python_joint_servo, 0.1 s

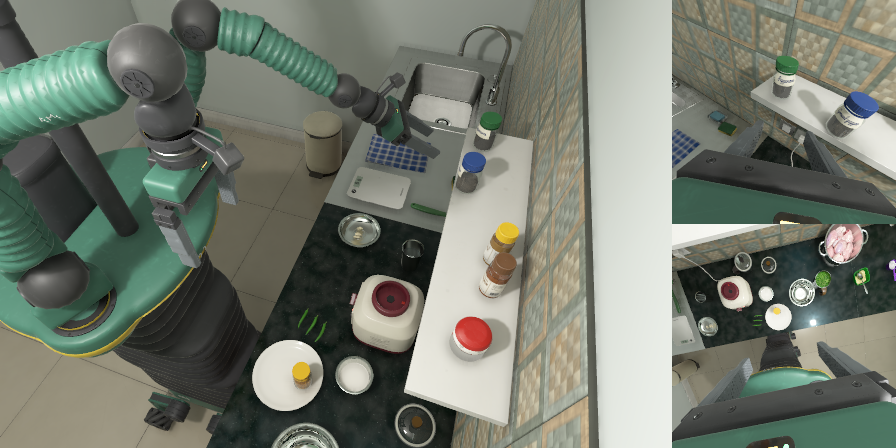R joints 26 2 43 71 -1 107 16, 379 -111 729, 0 0 -100, 0 -100 0, 110. L joints 16 20 -4 106 0 -1 1, 647 410 530, 76 29 -58, 35 -94 0, 69. Torso joints 915. Camera 671 -418 1221, -19 59 -79, 95 30 0
right.servo_j([0.449, 0.033, 0.742, 1.242, -0.023, 1.874, 0.287])
right.gripper.move(0.110)
left.servo_j([0.286, 0.346, -0.065, 1.854, 0.000, -0.011, 0.025])
left.gripper.move(0.069)
torso.move(0.915)

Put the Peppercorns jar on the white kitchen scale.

right.servo_j([0.449, 0.034, 0.742, 1.242, -0.024, 1.875, 0.287])
left.servo_j([0.266, 0.434, -0.114, 1.652, 0.022, 0.098, 0.036])
